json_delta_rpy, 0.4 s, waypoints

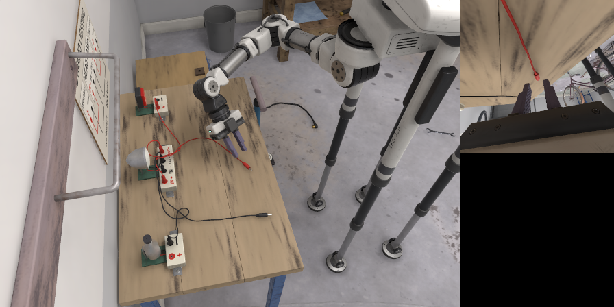R 575 29 52, -34 55 -76, -85 -52 0, 26. Camera 717 757 992, -9 -61 -79, -98 18 -2

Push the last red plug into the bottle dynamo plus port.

{"arm": {"position": {"x": -12.2, "y": 20.5, "z": -29.0}, "rotation": {"roll": 0.0, "pitch": 0.1, "yaw": -1.5}}}
